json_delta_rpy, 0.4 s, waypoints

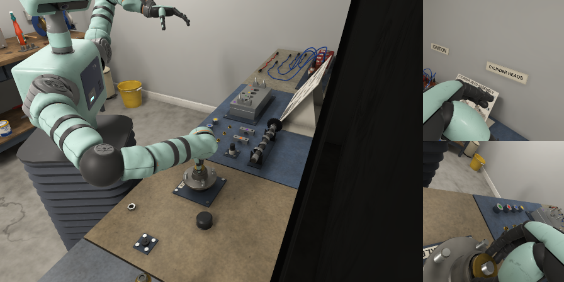R 449 -188 102, -2 2 -100, 3 100 2, 30, tips 14 17 104, 18 60 105, 4 60 105. L 377 157 499, 44 -73 -52, -89 -45 -11, 81, tips 13 10 103, 18 -89 104, 3 -89 105. Base. Camera 458 -918 727, 4 82 -58, 100 -5 0

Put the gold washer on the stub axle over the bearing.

{"right": {"position": {"x": 0.4, "y": -0.8, "z": -0.5}, "grip": 0.41, "thumb": {"thumb_x": 0.0, "thumb_y": -1.1, "thumb_z": 0.0}, "index": {"index_x": 0.0, "index_y": 1.0, "index_z": 0.0}, "middle": {"middle_x": 0.0, "middle_y": 2.0, "middle_z": 0.0}}, "left": {"position": {"x": 0.1, "y": -0.2, "z": 0.0}}}
